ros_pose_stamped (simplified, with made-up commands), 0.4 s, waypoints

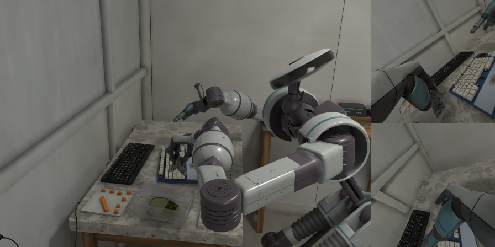R 554 -573 198, 82 7 -57, -14 -94 -31, 83, tips 21 -14 152, 22 125 154, 8 55 93. L 592 -150 164, 23 -19 -95, -79 54 -30, 6, tips 23 -40 154, 30 -68 156, 7 -65 155. Base. Camera 750 1325 873, -12 -93 -34, -99 12 1
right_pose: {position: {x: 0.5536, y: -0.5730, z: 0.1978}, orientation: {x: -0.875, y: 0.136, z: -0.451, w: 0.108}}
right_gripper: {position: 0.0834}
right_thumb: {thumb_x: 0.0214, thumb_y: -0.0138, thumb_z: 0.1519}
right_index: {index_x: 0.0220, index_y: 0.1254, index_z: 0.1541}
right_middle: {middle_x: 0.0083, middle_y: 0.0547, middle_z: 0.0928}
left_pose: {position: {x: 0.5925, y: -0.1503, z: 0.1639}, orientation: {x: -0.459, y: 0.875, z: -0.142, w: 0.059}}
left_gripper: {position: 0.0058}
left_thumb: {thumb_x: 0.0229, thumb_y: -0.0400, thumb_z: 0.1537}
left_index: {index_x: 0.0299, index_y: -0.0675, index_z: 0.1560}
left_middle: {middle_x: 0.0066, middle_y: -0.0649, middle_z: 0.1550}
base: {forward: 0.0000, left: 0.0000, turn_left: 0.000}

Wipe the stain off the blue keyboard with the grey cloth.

right_pose: {position: {x: 0.5539, y: -0.5737, z: 0.1973}, orientation: {x: -0.875, y: 0.136, z: -0.451, w: 0.109}}
right_gripper: {position: 0.0832}
right_thumb: {thumb_x: 0.0212, thumb_y: -0.0135, thumb_z: 0.1519}
right_index: {index_x: 0.0218, index_y: 0.1295, index_z: 0.1525}
right_middle: {middle_x: 0.0083, middle_y: 0.0546, middle_z: 0.0927}
left_pose: {position: {x: 0.5365, y: -0.2496, z: 0.1460}, orientation: {x: -0.374, y: 0.907, z: -0.180, w: 0.063}}
left_gripper: {position: 0.0002}
left_thumb: {thumb_x: 0.0244, thumb_y: -0.0718, thumb_z: 0.1417}
left_index: {index_x: 0.0286, index_y: -0.0439, index_z: 0.1467}
left_middle: {middle_x: 0.0070, middle_y: -0.0537, middle_z: 0.1493}
base: {forward: -0.0002, left: -0.0001, turn_left: 0.000}
